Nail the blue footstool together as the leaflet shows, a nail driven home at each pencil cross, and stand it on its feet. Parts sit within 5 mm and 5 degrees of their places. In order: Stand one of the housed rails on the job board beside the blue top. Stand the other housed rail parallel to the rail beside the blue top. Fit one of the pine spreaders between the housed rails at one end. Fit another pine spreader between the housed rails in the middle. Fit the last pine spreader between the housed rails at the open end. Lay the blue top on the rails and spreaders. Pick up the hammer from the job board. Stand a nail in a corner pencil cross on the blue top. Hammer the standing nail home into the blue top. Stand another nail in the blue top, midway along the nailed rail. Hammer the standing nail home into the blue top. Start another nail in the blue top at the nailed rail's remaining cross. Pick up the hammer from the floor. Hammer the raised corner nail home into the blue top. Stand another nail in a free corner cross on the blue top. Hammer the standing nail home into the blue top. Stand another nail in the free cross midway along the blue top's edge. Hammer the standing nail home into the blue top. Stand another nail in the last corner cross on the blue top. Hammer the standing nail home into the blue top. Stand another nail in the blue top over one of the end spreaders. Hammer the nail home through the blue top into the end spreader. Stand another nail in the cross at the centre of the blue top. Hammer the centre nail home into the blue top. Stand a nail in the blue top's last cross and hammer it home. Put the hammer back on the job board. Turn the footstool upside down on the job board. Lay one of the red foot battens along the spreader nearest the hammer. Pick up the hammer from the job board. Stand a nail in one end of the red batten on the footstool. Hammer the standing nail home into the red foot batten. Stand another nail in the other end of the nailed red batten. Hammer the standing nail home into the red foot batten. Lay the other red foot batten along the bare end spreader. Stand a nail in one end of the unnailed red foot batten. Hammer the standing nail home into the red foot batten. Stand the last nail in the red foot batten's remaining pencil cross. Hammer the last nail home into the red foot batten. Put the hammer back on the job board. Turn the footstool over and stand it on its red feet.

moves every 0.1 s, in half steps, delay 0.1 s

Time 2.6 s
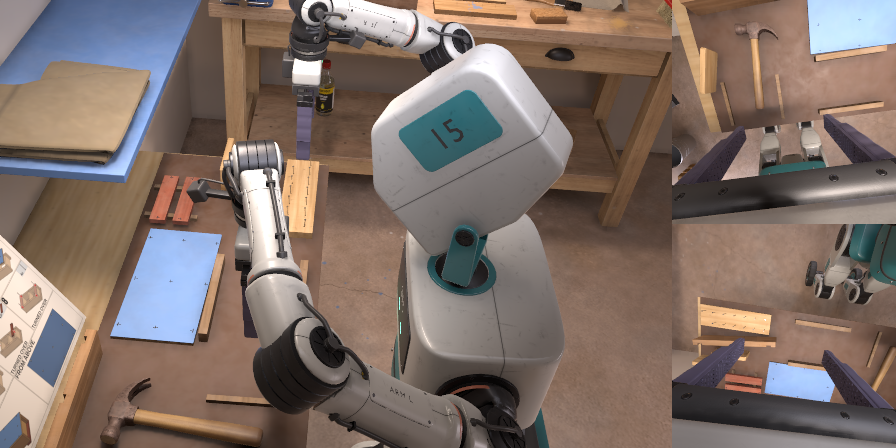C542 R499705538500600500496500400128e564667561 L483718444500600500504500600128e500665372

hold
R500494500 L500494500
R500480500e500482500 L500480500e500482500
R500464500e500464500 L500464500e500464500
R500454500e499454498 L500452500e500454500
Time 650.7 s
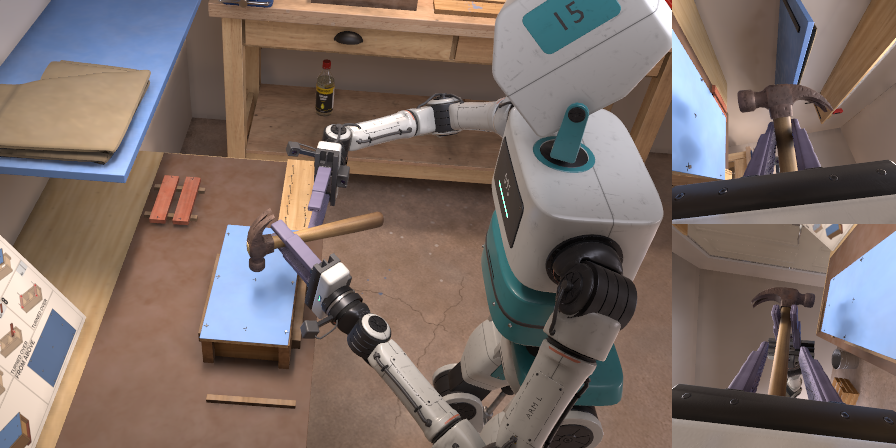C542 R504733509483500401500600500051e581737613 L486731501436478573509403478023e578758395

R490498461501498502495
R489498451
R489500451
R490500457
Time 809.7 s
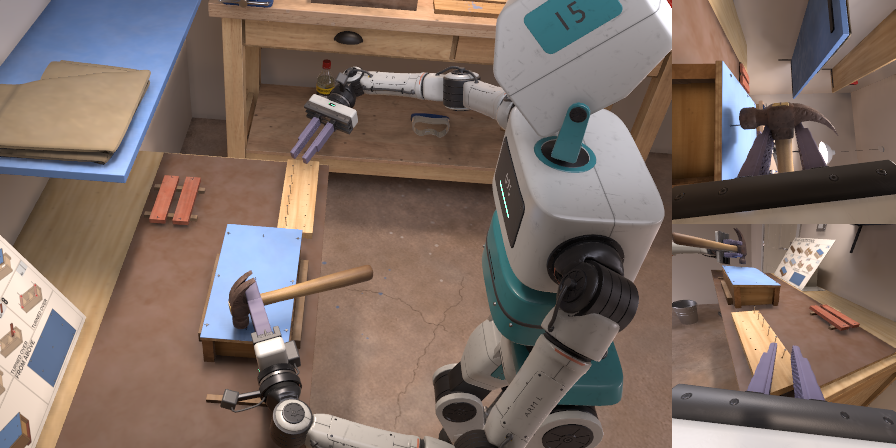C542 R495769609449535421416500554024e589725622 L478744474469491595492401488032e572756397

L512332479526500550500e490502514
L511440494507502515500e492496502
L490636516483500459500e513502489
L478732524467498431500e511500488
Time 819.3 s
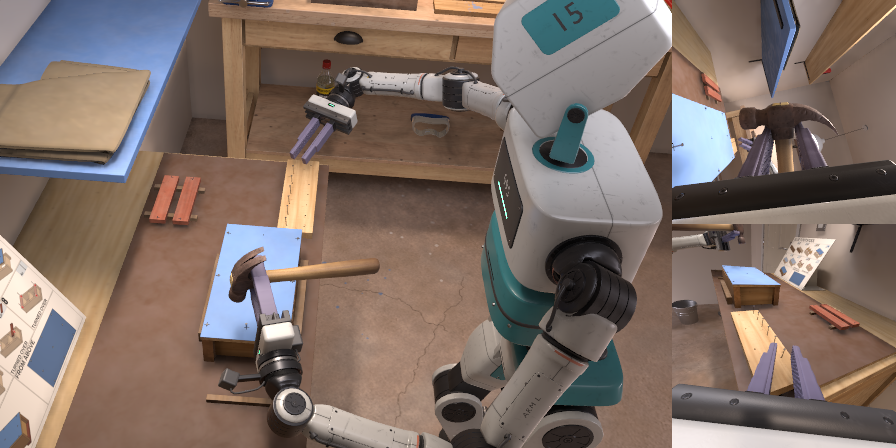C542 R495770609449535421416500554024e589725622 L479726472473477593510403479032e571755398

L480730523468498432500e510500491
L497548503496500487500e506502498
L516362484514500544500e496498501
L514378485499500536500e497484476
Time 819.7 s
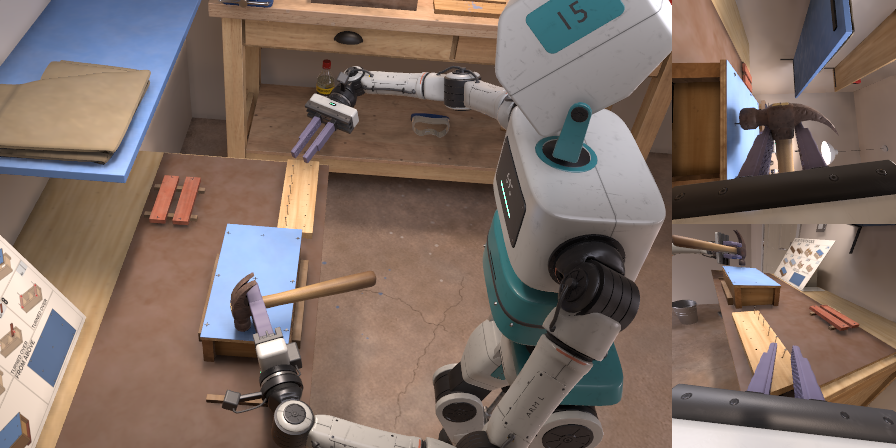C542 R495770609449535421416500554024e589725622 L478735473471482594501402482032e572756397

L514500498463500501500e498458446
L509552501469498487500
L500518500
hold
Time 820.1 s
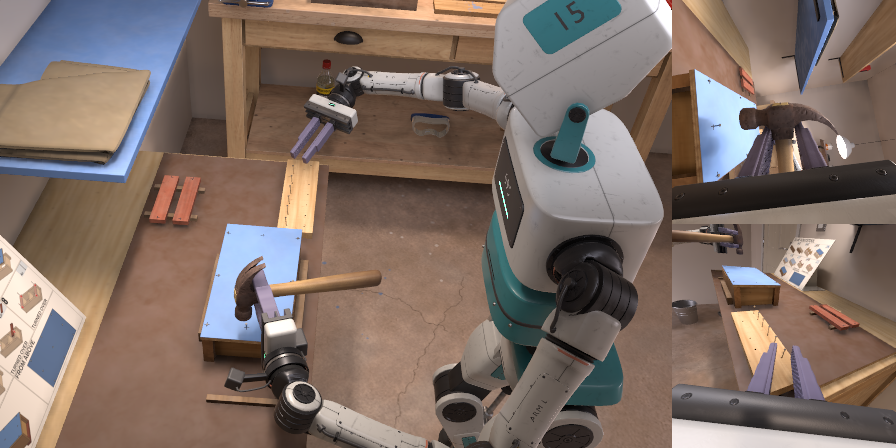C542 R495770609449535421416500554024e589725622 L480737472470500595500400500032e572750390

hold
hold
hold
L499450498528502514500
L498410492553504527500
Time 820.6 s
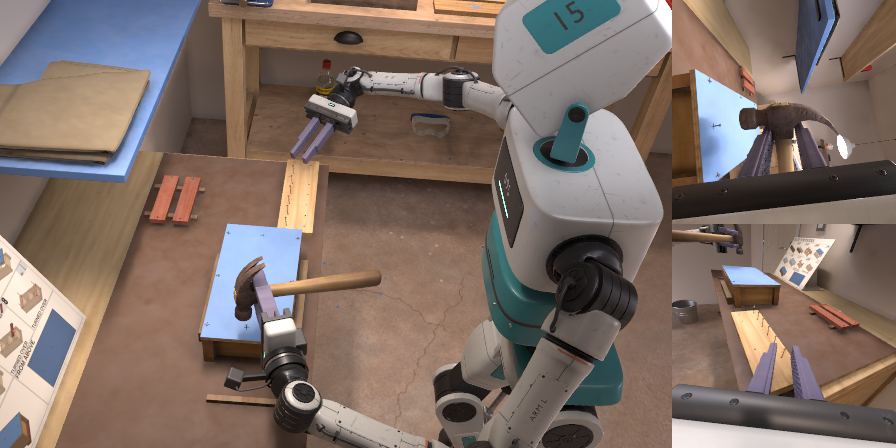C542 R495770609449535421416500554024e589725622 L480736472470498595501400498032e572752392

L498432492540502521500
L496498501510500499500
L487642519480500456500
L483732524467500431500e510498484
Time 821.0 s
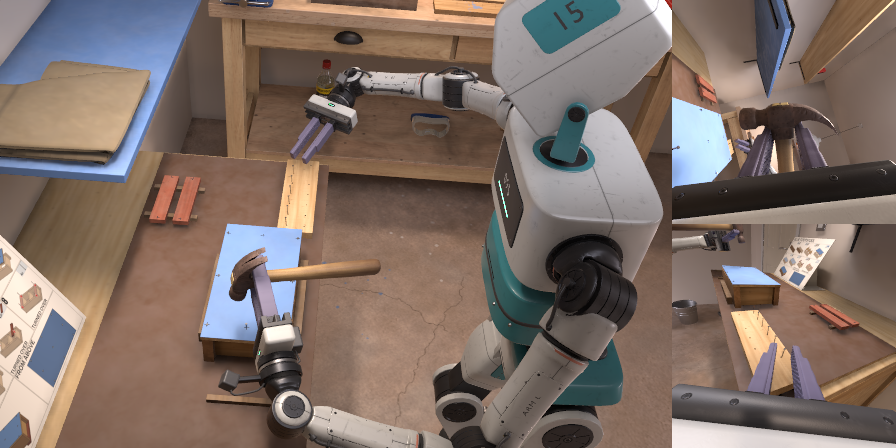C542 R495770609449535421416500554024e589725622 L479729472472477593507403478032e572756398

L497550503496498487500e506502494
L515360483517498547500e497502505
L513332481526500550500e489502512
L511438494507502517500e492496502
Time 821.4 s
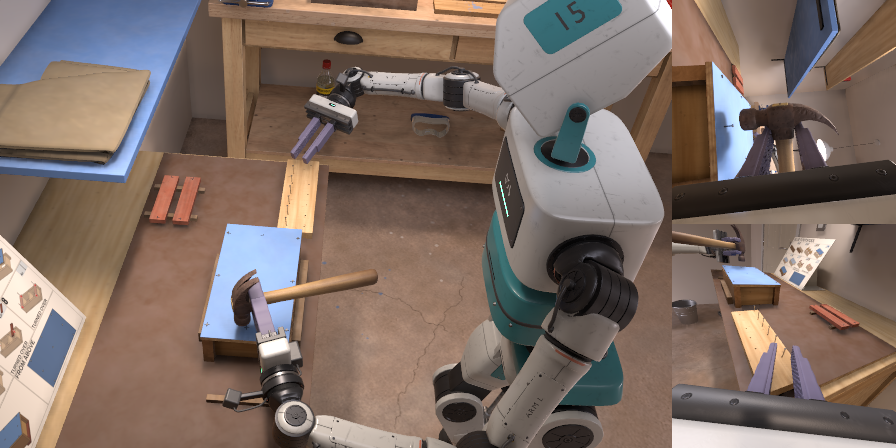C542 R494770609450535421416500554024e589725622 L478728472472475593509403476032e571756398

L490632516481500460500e512502492
L480732523467500431500e510500491
L497548503496500487500e504502499
L516360484517498547500e496502508
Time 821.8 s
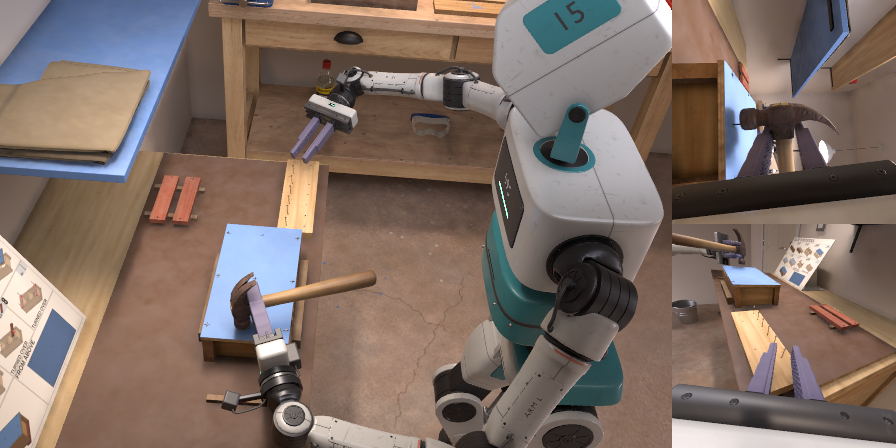C542 R495769609449535421416500554024e589725622 L477746474469490595488402486032e572756397

L513332481526500550500e492502513
L510438493507502517500
L490632514483500461500
L478730524467498431500
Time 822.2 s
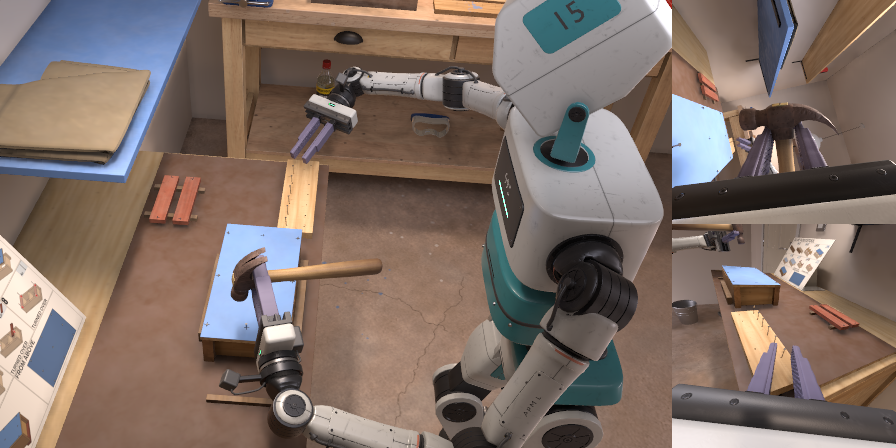C542 R495770609449535421416500554024e589725622 L479730472472477593507403478032e572756398

L497548505493500485500e505502494
L516358484517498547500e494500502
L512332479527500552500e491502511
L511438494507502517500e492494502
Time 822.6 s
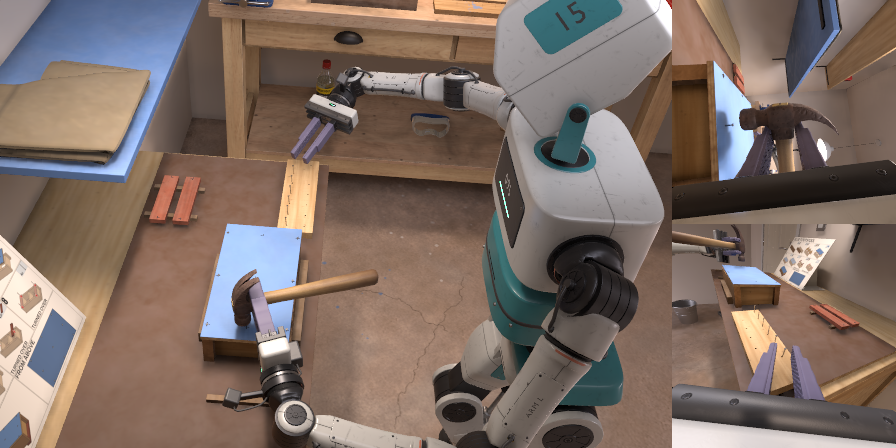C542 R494770609450535421416500554024e589725622 L478729472472475593509403477032e571756398

L490632516483500459500e512502490
L480730523467500431500e509500489
L497548503494500487500e504502499
L515358483520498548500e496502508
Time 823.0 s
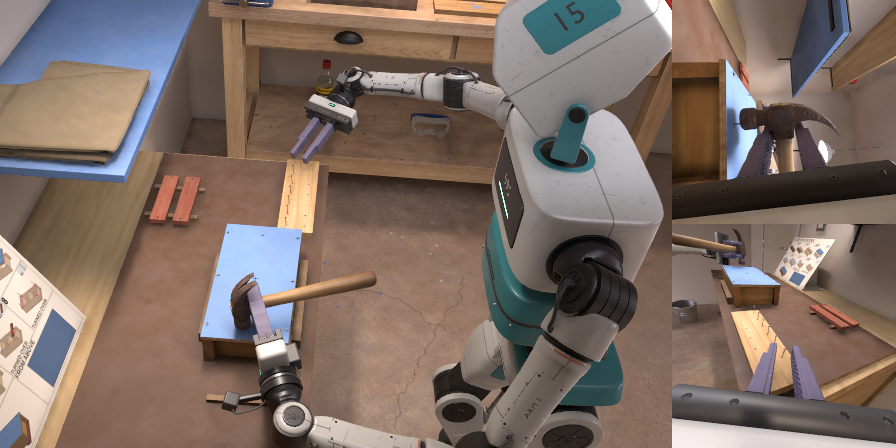C542 R495769609449535421416500554024e589725622 L477746474469490595488402486032e572756397

L512330479526500550500e492502513
L511438494507500517500e492496502
L490632516483500461500e512502490
L480732523467500431500
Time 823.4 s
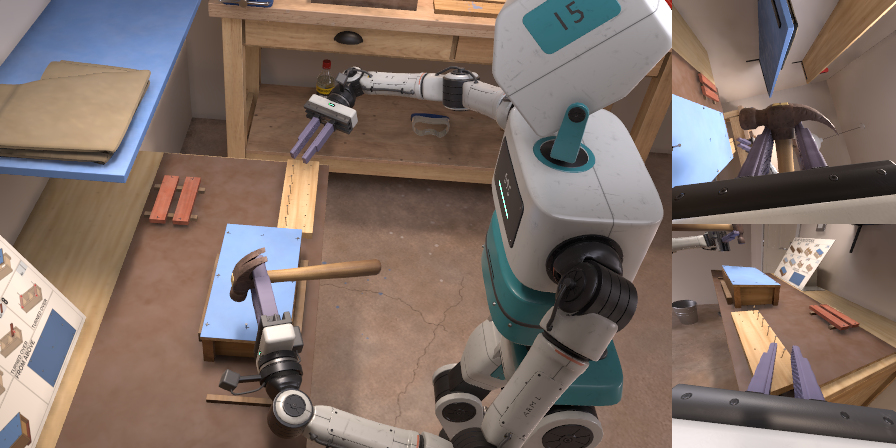C542 R495770609449535421416500554024e589725622 L479730472472477593507403478032e572756397

L497546503494500487500
L515358483517498547500
L513330481526500550500e491502511
L511436494507502517500e493492498
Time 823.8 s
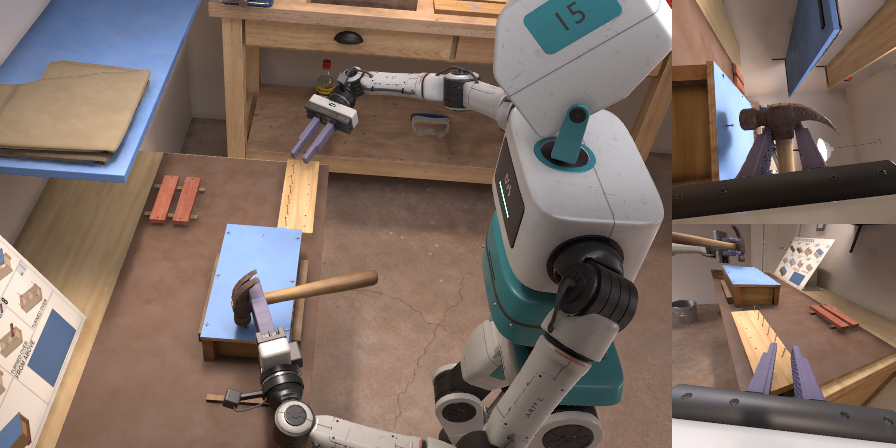C542 R494770609450535421416500554024e589725622 L478729472472476593508403477032e571756398

L490632514483500461500e512500490
L478732522469498430500e510500491
L497548503496500487500e506502498
L516358484517500547500e496502508
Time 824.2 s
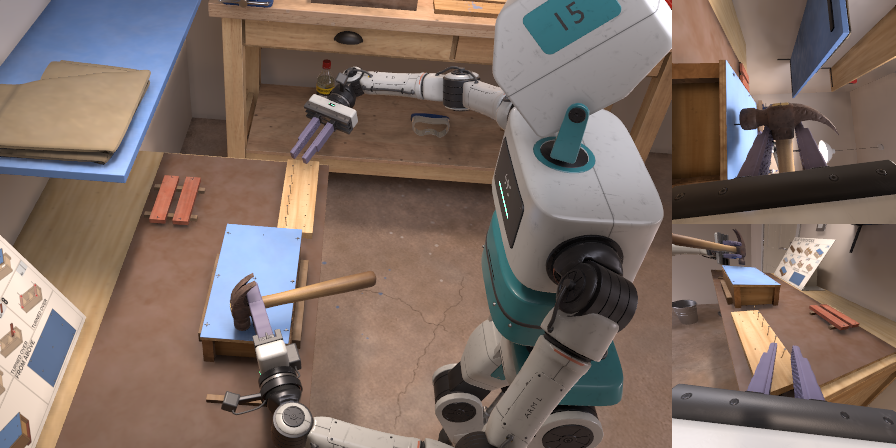C542 R495769609449535421416500554024e589725622 L477746474468490594487402485032e572756397

L513330481526500550500e490502514
L511436494507500517500
L492632513482500462500
L480732523467500431500
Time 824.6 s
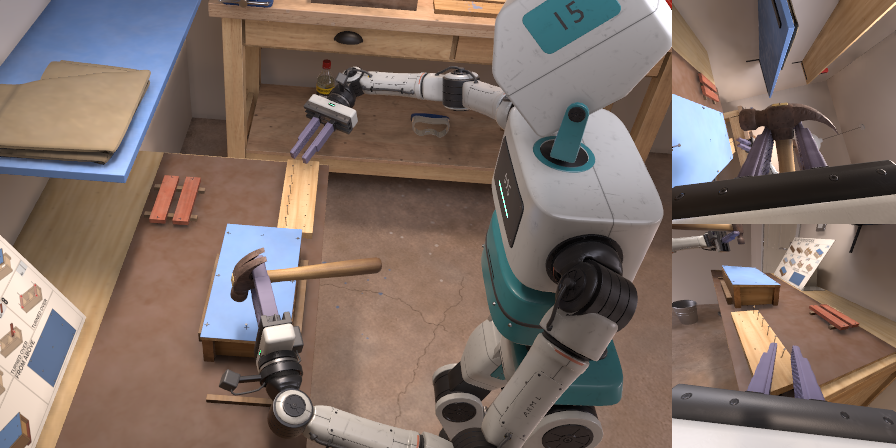C542 R495770609449535421416500554024e589725622 L479730472472477593506403478032e572756397

L497548505496500487500e503502497
L516358484517498547500e495500504
L511330482526500550500e488502510
L509436495507502517500
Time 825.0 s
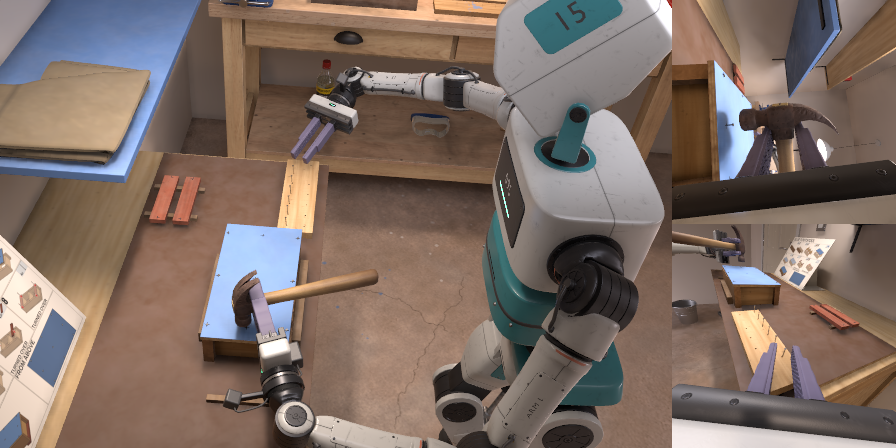C542 R494770609450535421416500554024e589725622 L478729472472476593508403477032e571756398

L492632513483500461500
L479730521467500431500
L497548505494500487500e503498497
L516366484513498546500e497496497
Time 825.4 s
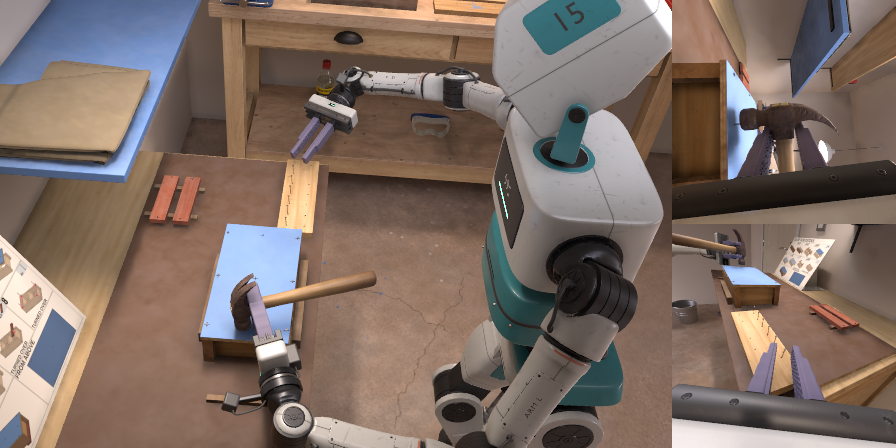C542 R495769609449535421416500554024e589725622 L477746474469491595487402486032e572755397

L512378486499500536500
L514496498462500499500
L507546502467498488500
L500518500
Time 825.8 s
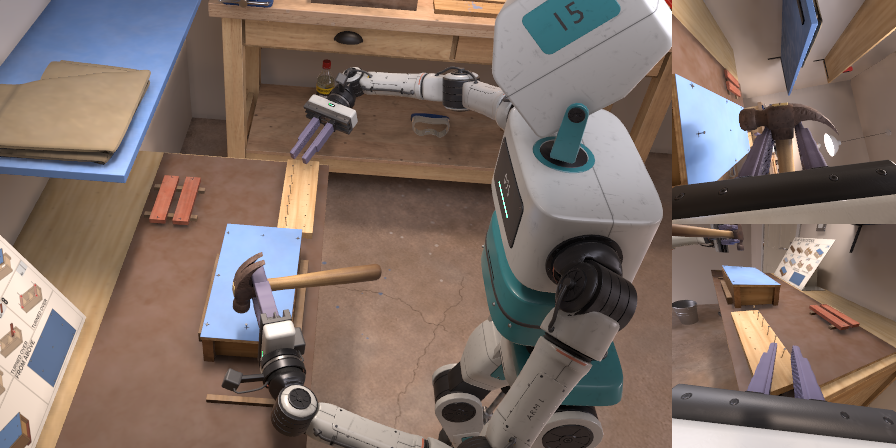C542 R495770609449535421416500554024e589725622 L480736472470498595501400499032e572750390

hold
hold
hold
hold
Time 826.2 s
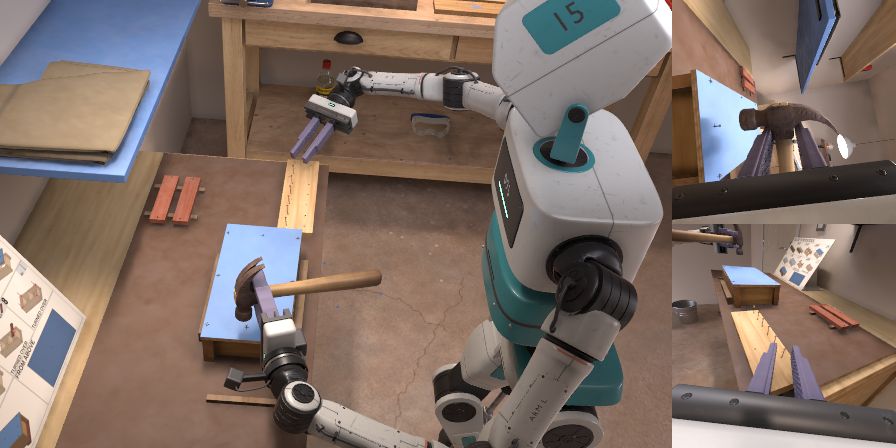C542 R495770609449535421416500554024e589725622 L480737472470500595500400500032e572750390

L499448498528502516500
L498408494551504530500
L498434494538502521500
L496500501510500499500
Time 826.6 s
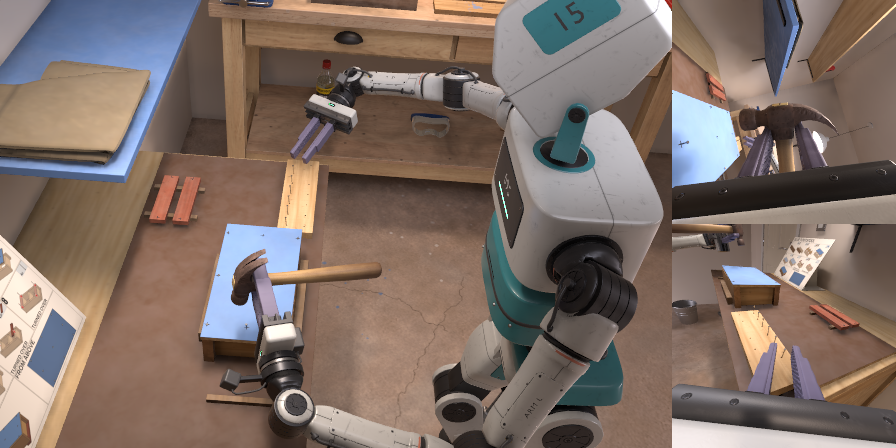C542 R495770609449535421416500554024e589725622 L479725472474473593514404476032e571756399

L486642517482500455500e513500488
L483732524467500431500e510496484
L497550503494500487500e505500496
L516358484517498547500e495500506
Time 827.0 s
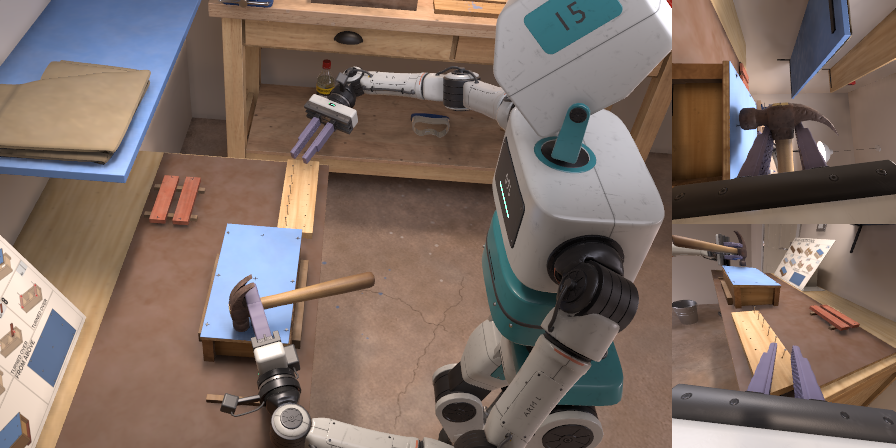C542 R495769609449535421416500554024e589725622 L478746474470489595492401486032e572756397

L513330481526500550500
L511440494507502515500
L490636516481500460500
L480734523467498431500
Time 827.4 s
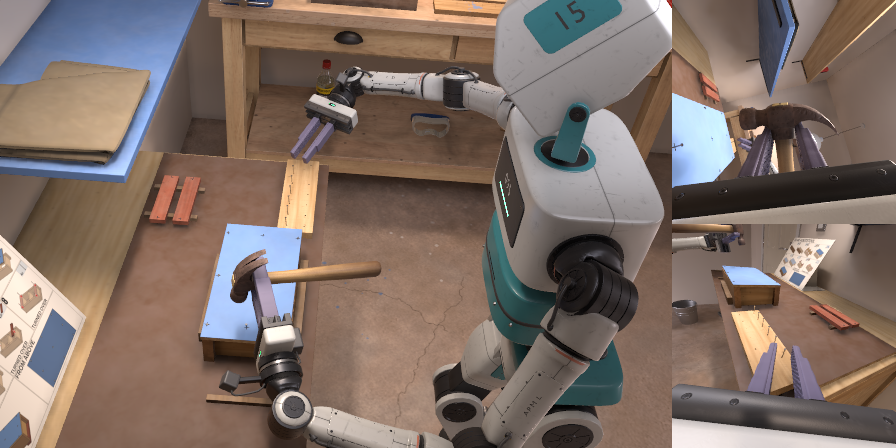C542 R495770609449535421416500554024e589725622 L478738473471483594500402482032e572756398

L497548503496500487500e505502496
L516358484517500547500e494500502
L511330482526500550500e490500509
L509438495507500517500e494494502
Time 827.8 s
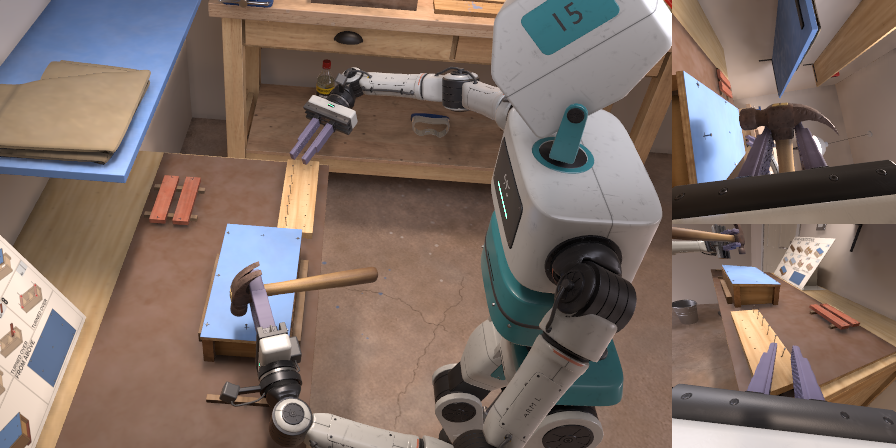C542 R495770609449535421416500554024e589725622 L479726472473474593512404477032e570756398

L492634515483500459500e512502492
L480732523467500431500e510500491
L497548503494500487500e504502499
L515358483517498547500e496502508
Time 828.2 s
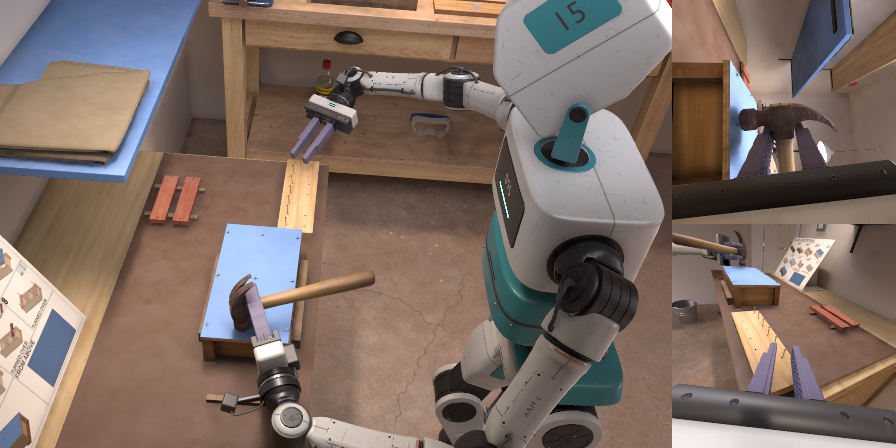C542 R495769609449535421416500554024e589725622 L478746474470490595492401487032e572755397

L510330480526500550500e491504511
L508438493507502517500e492496501
L492634515483500461500e512502492
L480730523467498431500e510500491
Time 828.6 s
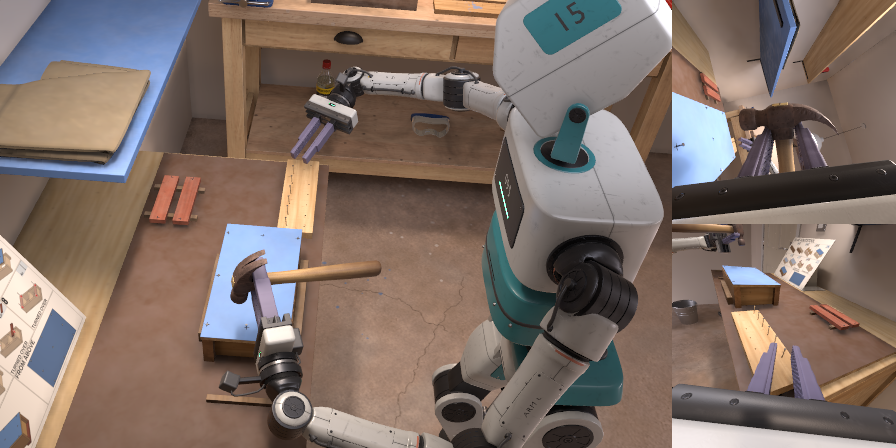C542 R495770609449535421416500554024e589725622 L478738473471483594500402482032e572756397

L497548503494500487500e506502498
L515358483518498549500e496502508
L511330482526500550500e492502513
L509436495507502515500e492496502
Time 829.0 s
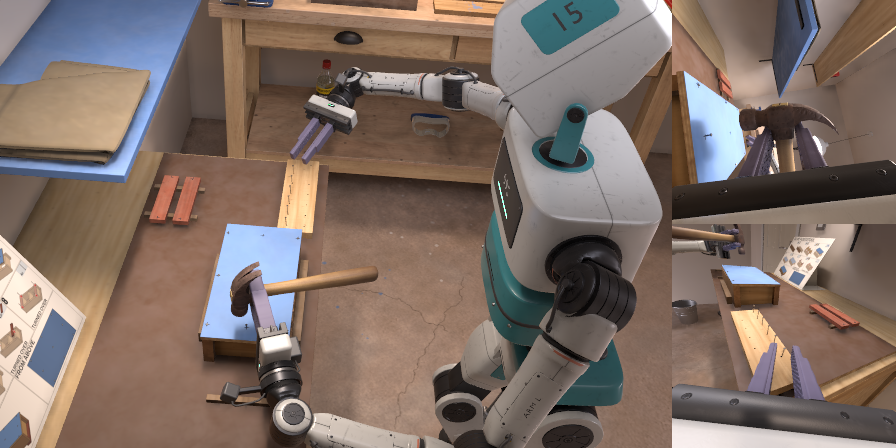C542 R495770609449535421416500554024e589725622 L479727472473475593512403477032e571756398

L492632515483500459500e512502492
L480732523468498432500e510500491
L497548503496500487500e504502499
L515358483517498547500e495502506
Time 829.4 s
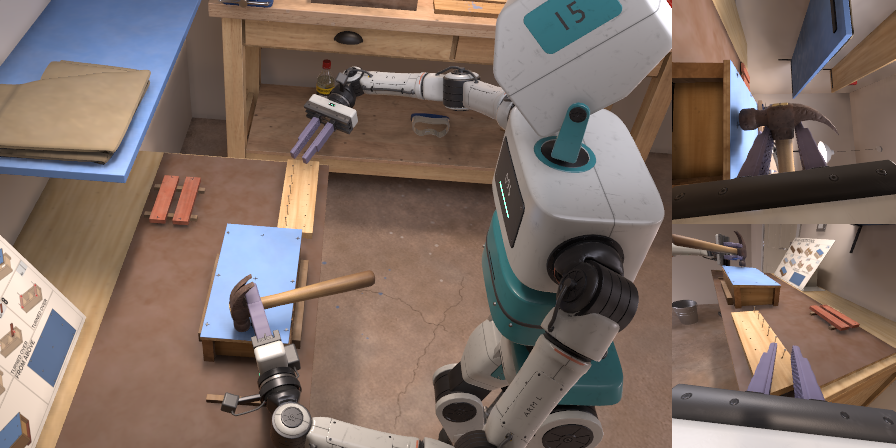C542 R495769609449535421416500554024e589725622 L478747474470490595491401487032e572755397

L512330479526500550500e491502511
L508438493507502517500
L490632516483500461500
L481732525467500431500e509500489
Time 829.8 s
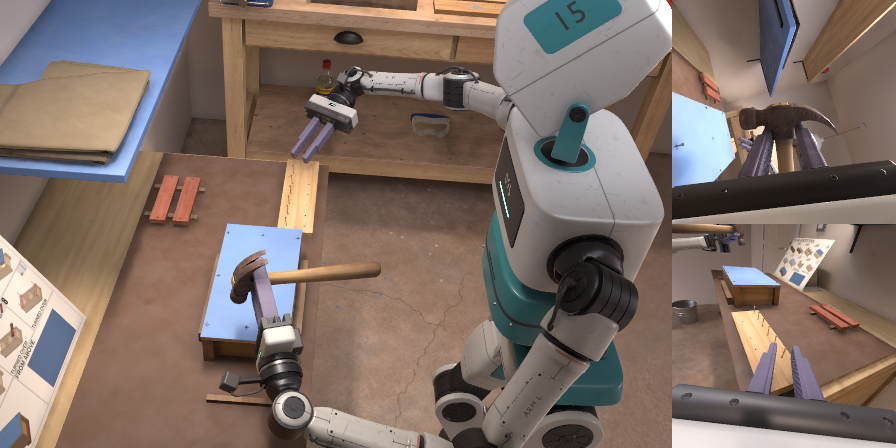C542 R495770609449535421416500554024e589725622 L478738473471483594500402482032e572756398

L497548503494500487500e505500494
L515358483518498549500e497500505
L512330479526498550500
L508438493507500515500
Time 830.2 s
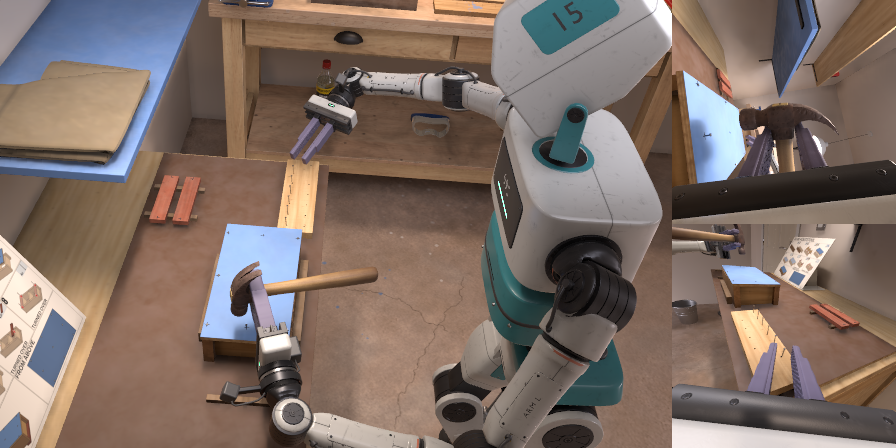C542 R495770609449535421416500554024e589725622 L479727472473474593512403477032e571755398

L490634516483500459500
L480732523468500432500
L497548503494500487500e503500497
L515358483517498547500e494498502
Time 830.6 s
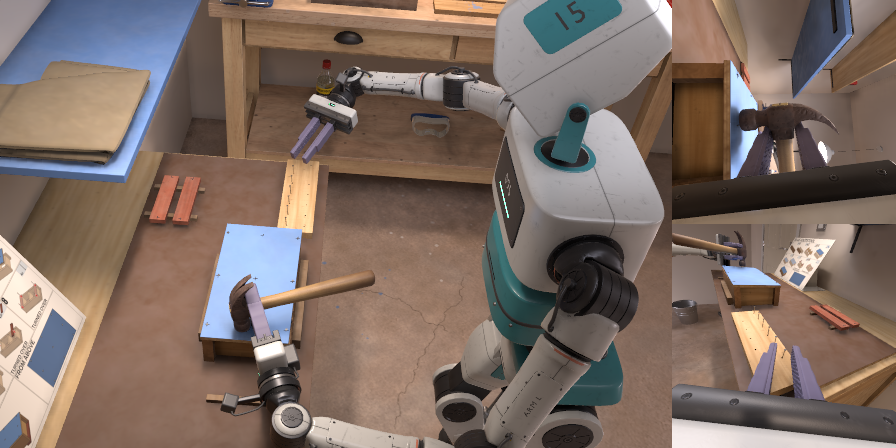C542 R495769609449535421416500554024e589725622 L478747474469490595492401487032e572756397

L512330479526500550500e490500507
L511436494507502517500
L490632516483500459500
L480732523467500431500
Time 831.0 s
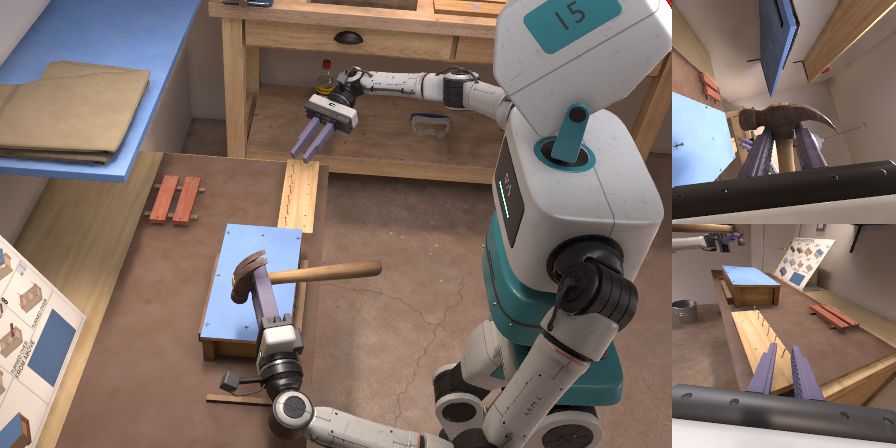C542 R495770609449535421416500554024e589725622 L478738473471484594500402483032e572756397

L497548503496500487500e503500497
L516364484515498546500e499496496
L514376485499500536500
L514492498461500498500
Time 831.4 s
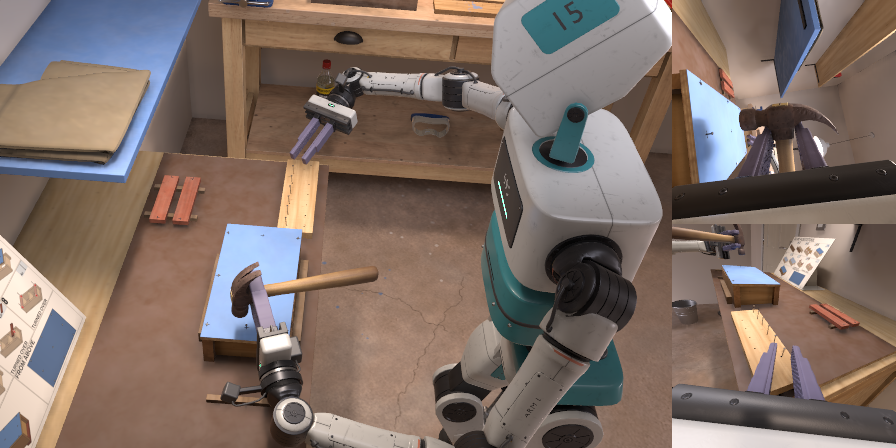C542 R494770609449535421416500554024e589725622 L479731472472484594507401485032e571754395

L506546500467498483500
L499518498
hold
hold
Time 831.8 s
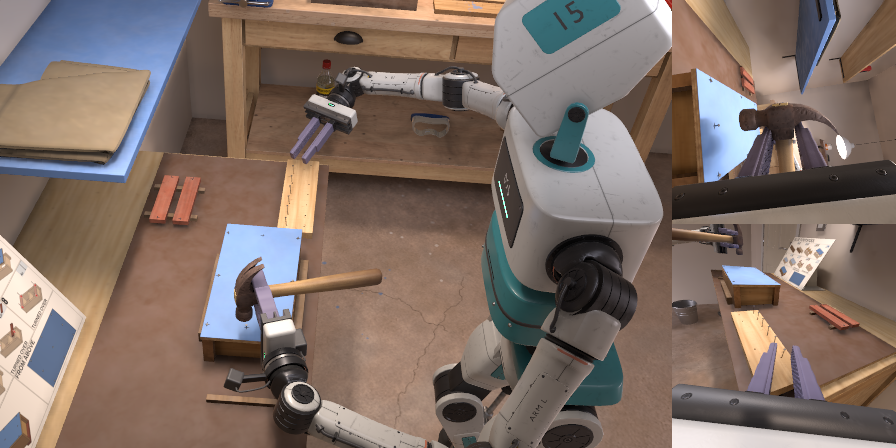C542 R495770609449535421416500554024e589725622 L480737473470500595500400499032e572750389

L499450498526502517500
L501412496550504532500
L501434496537502524500
L499500503511500501500
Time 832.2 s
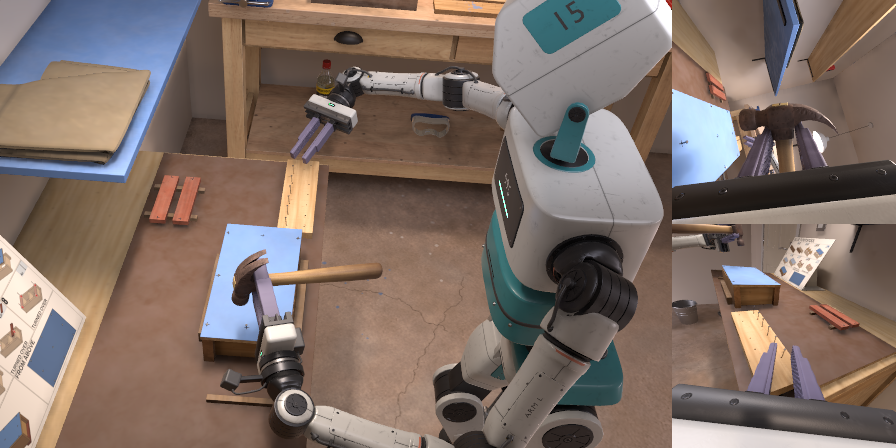C542 R495770609449535421416500554024e589725622 L480726472474474593514404477032e571756398

L486642517482500457500e513502488
L483732524467500431500e510498484
L497548503493500485500e505502496
L514356483517498547500e497502505
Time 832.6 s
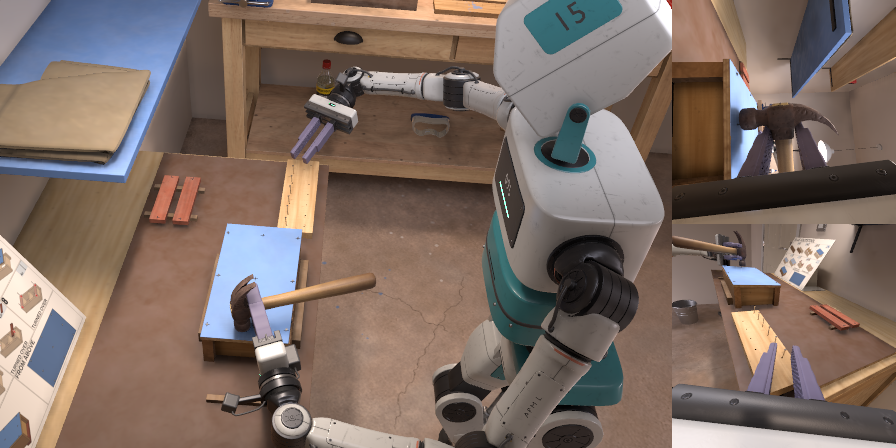C542 R495769609449535421416500554024e589725622 L478747474470490595492401487032e572755397

L512330479526500550500
L511440494507500517500
L490634516481500460500
L481732525467500431500e508498491
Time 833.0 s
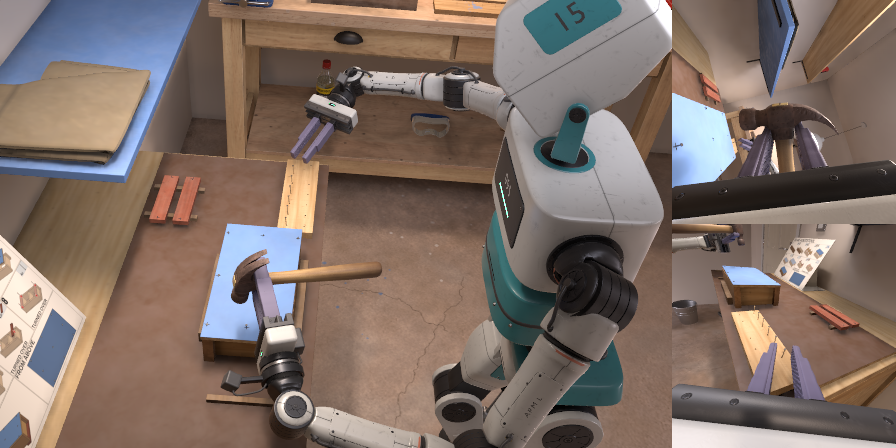C542 R495770609449535421416500554024e589725622 L478738474471484594501401483032e572756397

L497548503496500487500e503500497
L515356483517498547500e497500503
L512328479526500550500e491502511
L509438495507500517500e492496502
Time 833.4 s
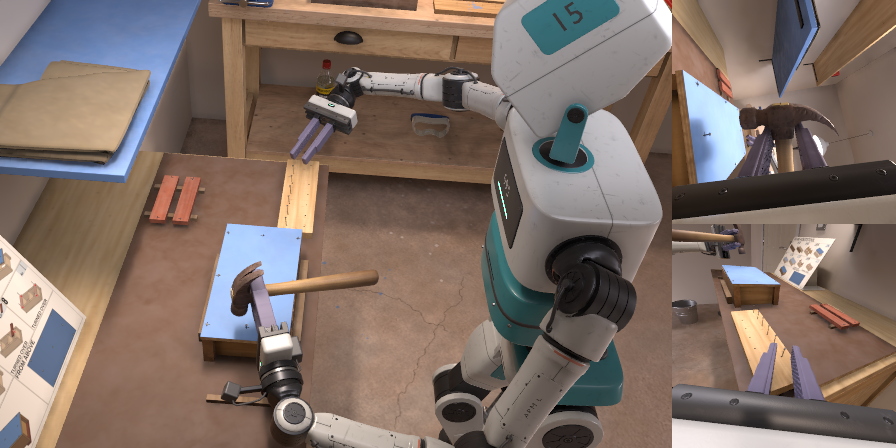C542 R495770609449535421416500554024e589725622 L479727472473475593513403477032e571755398

L490634516483500461500e512502492
L480732523467500431500
L497548503493500485500
L515356483517498547500e497502505
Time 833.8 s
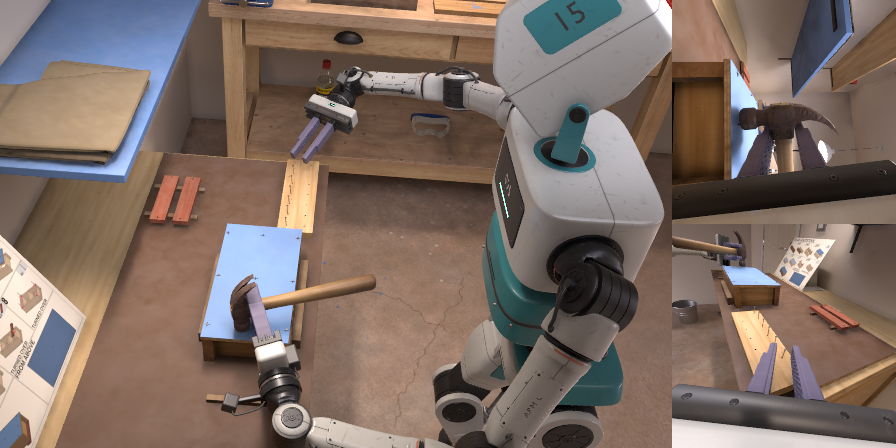C542 R495769609449535421416500554024e589725622 L478747474470491595492401488032e572755397

L512328479527500552500e491502511
L508438493507500517500e492496502
L490632516483500461500e510502493
L480732523469500430500e508498491
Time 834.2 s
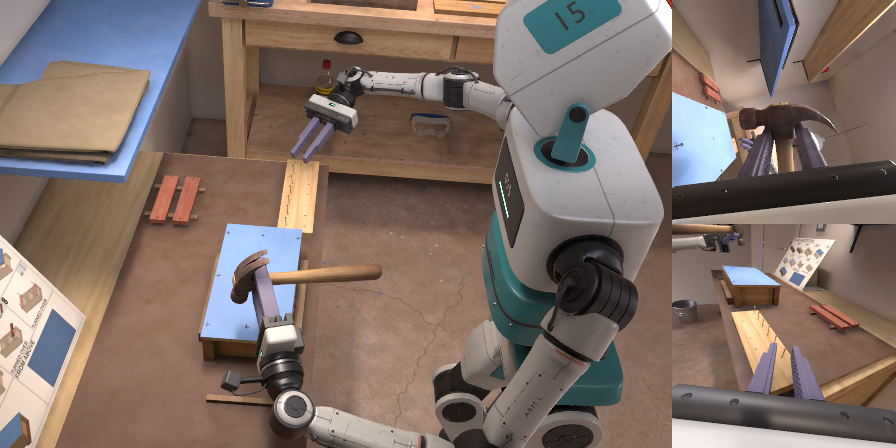C542 R495770609449535421416500554024e589725622 L478738474471483594501402483032e572756397

L497546503496500487500e504500499
L515356483517498547500e497502505
L513330481525500551500e491504511
L508438493505500517500e492496501
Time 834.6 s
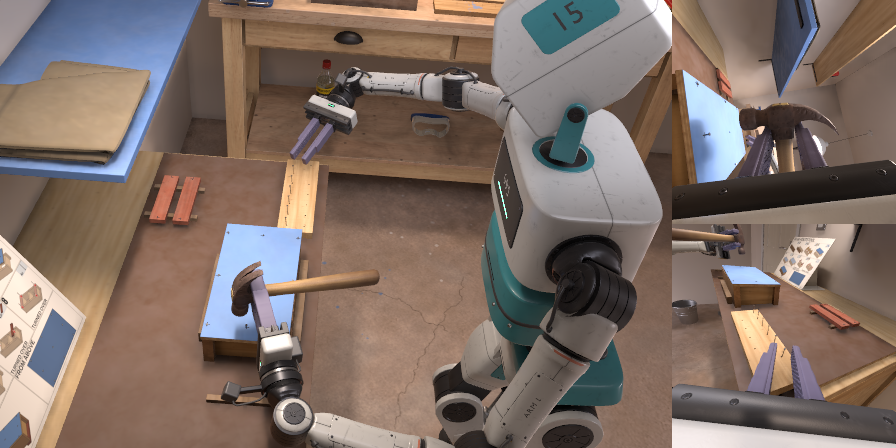C542 R495770609449535421416500554024e589725622 L479727472473475593513403477032e571756398

L490632516483500461500e510500493
L480732523469500430500e508498491
L497548503493500485500e504502499
L515356483517498547500e497502505
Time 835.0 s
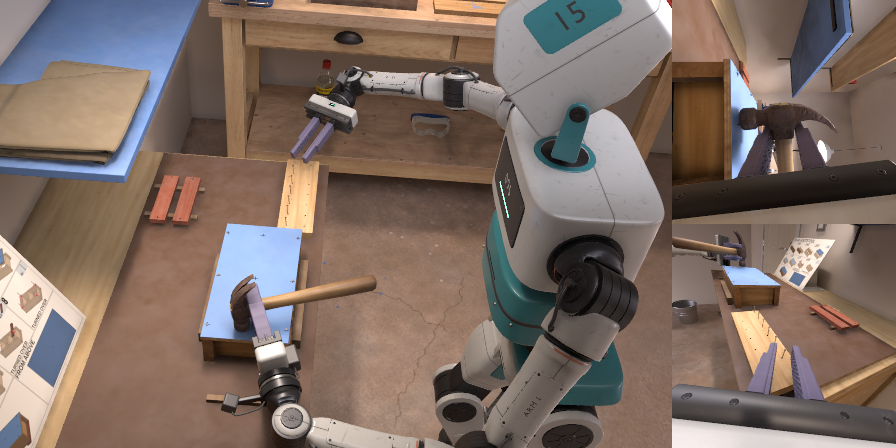C542 R495769609449535421416500554024e589725622 L478747474470490595492401487032e572755397

L512328479526500550500
L508438493507500517500
L490634516482500462500
L481732525467500431500e507500489
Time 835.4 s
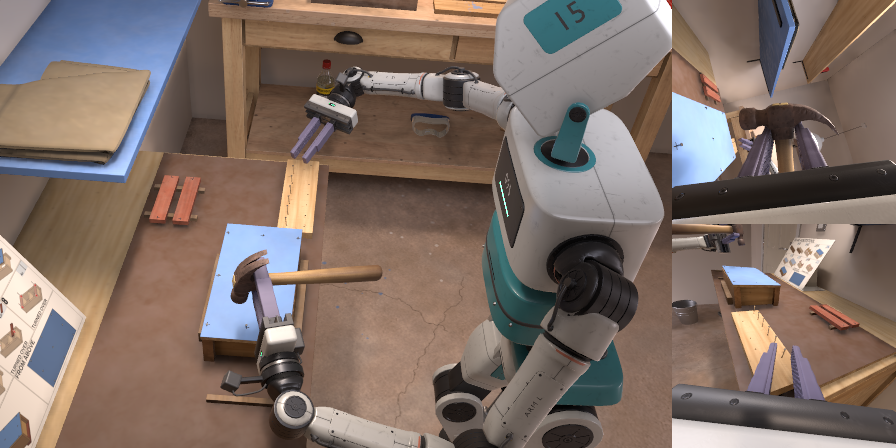C542 R495770609449535421416500554024e589725622 L478738474471483594501401483032e572756397

L497546503496500487500e505500494
L515356481517498547500e497500503
L512330479526500550500e491502511
L509438495507500517500
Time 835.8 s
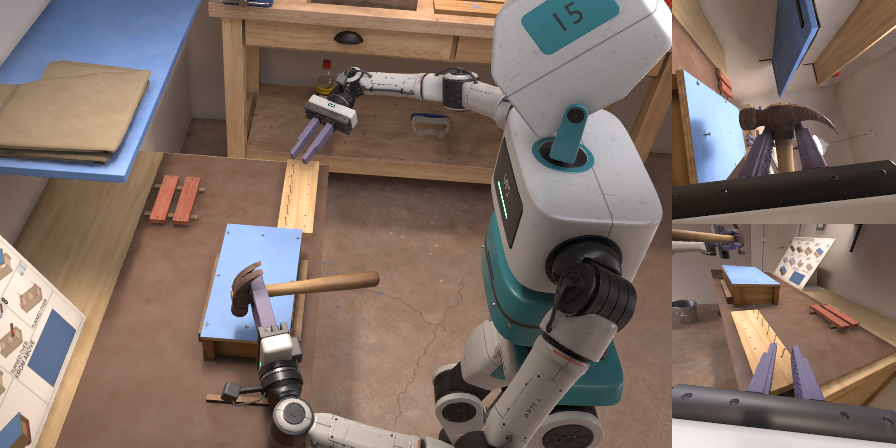C542 R495770609449535421416500554024e589725622 L479727472473475593512403477032e571755398

L490632516482500462500
L480730523467500431500
L497548503496500487500e505500496
L516356484517498547500e496498499
